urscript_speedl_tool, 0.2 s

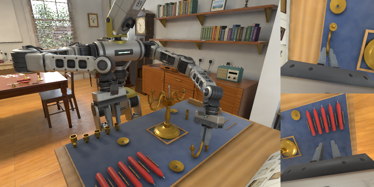R -99 303 518, 10 98 -14, -80 0 -60, 25. L 270 432 572, -16 95 -28, -53 16 83, 9. Base. Camera 1316, 0 35 94, 100 1 0

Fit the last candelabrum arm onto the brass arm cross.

speedl(in_tool([0.000, 0.000, 0.000, 0.00, 0.00, 0.00]), a=5) # right
rq_move(198) # right
speedl(in_tool([0.007, -0.004, -0.023, 0.00, 0.00, 0.00]), a=5) # left
rq_move(254) # left
set_base([0.000, 0.000, 0.00])
